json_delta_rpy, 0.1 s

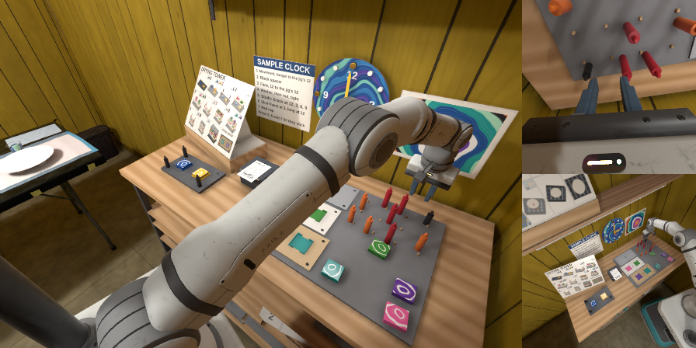R 807 -56 130, 16 2 -99, -14 99 0, 31. Camera 114 -206 660, 46 63 -63, 79 -61 -4

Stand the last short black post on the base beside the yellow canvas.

{"arm": {"position": {"x": 8.1, "y": -10.8, "z": -5.1}, "rotation": {"roll": 0.1, "pitch": 0.0, "yaw": -1.2}}}
